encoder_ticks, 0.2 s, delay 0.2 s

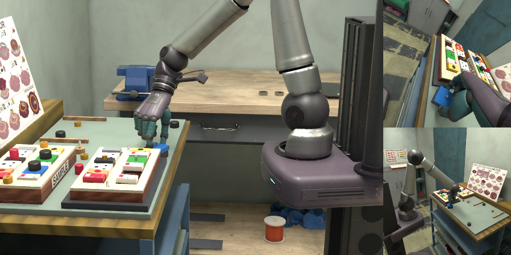R joints 44 18 12 115 43 54 -114, 416 -102 49, 0 0 -100, 60 80 0, 25, tips 15 19 124, 15 74 125, 7 44 73, -10 40 65, -21 40 58. Torso joints 624. Base. Camera 510 1387 547, -12 -95 -29, -99 12 0
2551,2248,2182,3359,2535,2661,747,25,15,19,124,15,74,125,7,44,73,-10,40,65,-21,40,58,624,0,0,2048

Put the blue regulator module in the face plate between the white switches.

2550,2237,2181,3357,2531,2671,756,9,16,37,120,17,55,121,7,44,69,-10,40,61,-20,41,55,624,0,0,2048
